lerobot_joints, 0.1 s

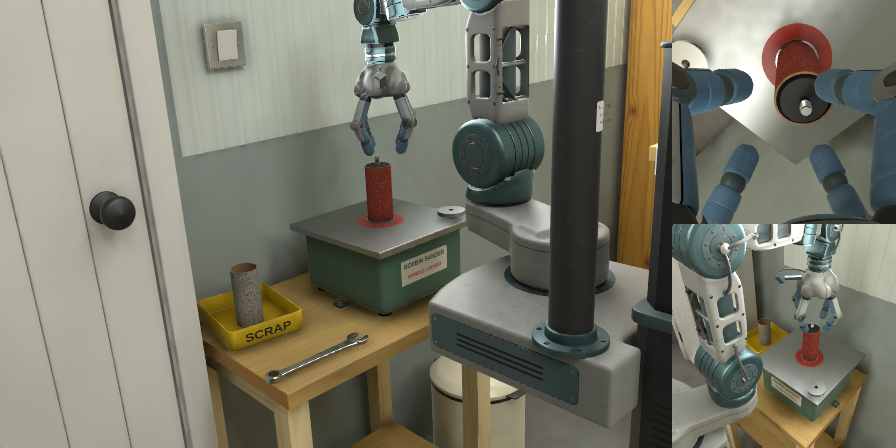R joints 21 -17 -8 110 0 78 -4, 504 -78 311, 0 0 -100, 100 0 0, 66, tips 0 -42 157, 42 0 158, 0 43 158, -42 0 157. Torso joints 541. Camera -452 820 566, 75 -59 -30, -64 -77 -8
{"j1.pos": 21.1, "j2.pos": -17.5, "j3.pos": -7.6, "j4.pos": 109.7, "j5.pos": 0.1, "j6.pos": 77.6, "j7.pos": -3.7, "grip.pos": 41, "thumb_x.pos": 0.0, "thumb_y.pos": -42.4, "thumb_z.pos": 157.2, "index_x.pos": 42.2, "index_y.pos": 0.0, "index_z.pos": 157.5, "middle_x.pos": 0.0, "middle_y.pos": 42.9, "middle_z.pos": 157.7, "ring_x.pos": -42.3, "ring_y.pos": 0.0, "ring_z.pos": 157.2, "t1.pos": 541.4}

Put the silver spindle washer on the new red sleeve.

{"j1.pos": 25.7, "j2.pos": -17.4, "j3.pos": -13.0, "j4.pos": 114.5, "j5.pos": 0.3, "j6.pos": 78.5, "j7.pos": -8.4, "grip.pos": 42, "thumb_x.pos": 0.0, "thumb_y.pos": -42.9, "thumb_z.pos": 157.2, "index_x.pos": 43.0, "index_y.pos": 0.0, "index_z.pos": 157.5, "middle_x.pos": 0.0, "middle_y.pos": 43.0, "middle_z.pos": 157.6, "ring_x.pos": -42.4, "ring_y.pos": 0.0, "ring_z.pos": 157.1, "t1.pos": 541.3}
